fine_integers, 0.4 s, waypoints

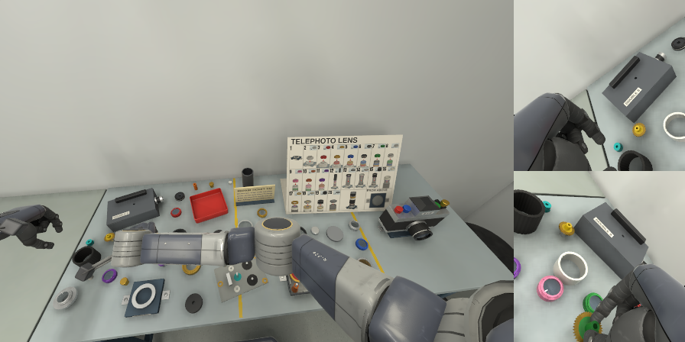R 425 299 79, 1 0 -100, 87 50 1, 0, tips 15 34 124, 16 56 125, 7 44 68, -9 40 59, -21 39 54. L 423 479 211, 0 0 -100, -100 -6 0, 16, tips 15 -25 124, 16 -68 126, 6 -44 74, -10 -40 66, -21 -39 59. Base. Camera 114 -5 701, 70 -8 -71, -11 -99 0
42464,29915,7915,15720,27119,64,38,1504,3426,12413,1610,5576,12502,662,4351,6768,-946,4000,5948,-2094,3929,5420,42260,47936,21086,22837,-21531,31,1581,1483,-2523,12439,1563,-6836,12584,623,-4371,7400,-1004,-4044,6584,-2114,-3942,5910,0,0,0

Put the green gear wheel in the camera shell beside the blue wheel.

40558,20275,12060,13474,28337,-56,6,1585,4447,12063,1731,4577,12120,663,4351,6444,-994,4133,5679,-2098,4040,5202,42269,47902,21107,22838,-21533,19,1636,1469,-2533,12438,1554,-6814,12579,665,-4371,7425,-981,-4010,6502,-2170,-3938,5912,10,-3,-1
